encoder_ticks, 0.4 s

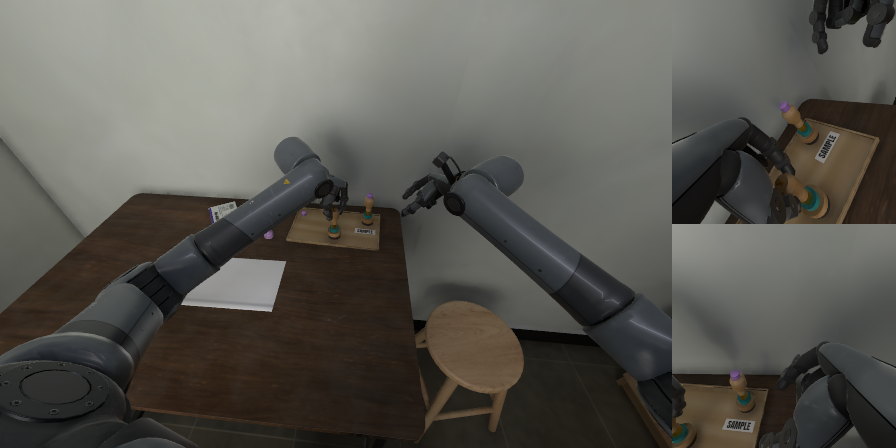R joints 59 31 -49 84 55 -54 69, 699 53 142, -9 62 -78, 100 3 -8, 31, tips 17 13 124, 26 79 125, 6 44 75, -13 40 67. L joints 35 45 -25 99 44 -74 21, 660 236 94, -1 0 -100, -97 25 1, 9, tips 16 -28 123, 25 -63 125, 6 -45 63, -14 -43 56. Torso joints 540. Base. Head 21 41. Camera 129 30 552, 70 26 -66, 35 -94 0
2718,2398,1495,3003,2672,1428,2830,31,17,13,124,26,79,125,6,44,75,-13,40,67,2441,2560,1769,3177,2551,1203,2289,9,16,-28,123,25,-63,125,6,-45,63,-14,-43,56,540,0,0,2048,2283,2518

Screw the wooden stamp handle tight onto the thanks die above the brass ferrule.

2717,2398,1495,3003,2671,1429,2830,32,17,13,124,26,79,125,6,43,75,-13,40,66,2497,2427,1696,3121,2206,930,2849,0,23,-59,111,22,-33,110,6,-44,64,-13,-43,56,540,0,0,2048,2284,2517
